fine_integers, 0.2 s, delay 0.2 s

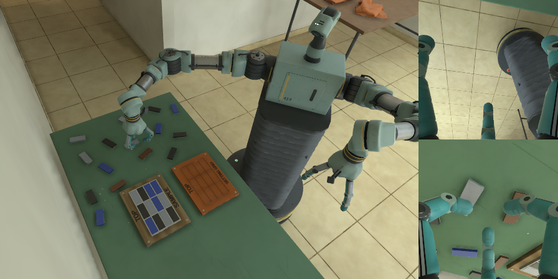R 422 -623 842, 0 0 -100, 58 82 0, 44, tips 0 -31 132, 26 15 132, -26 15 132. L 533 129 1077, 0 0 -100, 0 -100 0, 142, tips 0 82 147, 71 -41 147, -71 -41 147. Base. Camera 1123 -160 1830, -64 -13 -76, -29 95 8
42230,-62290,84155,-9497,-29901,-36,4415,0,-3070,13228,2580,1528,13229,-2564,1468,13230,53330,12889,107711,31414,-6,-19,14210,0,8201,14657,7109,-4105,14653,-7109,-4105,14653,0,0,0

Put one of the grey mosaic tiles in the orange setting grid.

42184,-63804,82829,-9791,-29894,-41,4462,0,-3059,13218,2575,1513,13185,-2589,1530,13186,53291,12884,107733,31409,-5,-21,14210,0,8202,14656,7109,-4105,14653,-7109,-4105,14653,1,-3,3
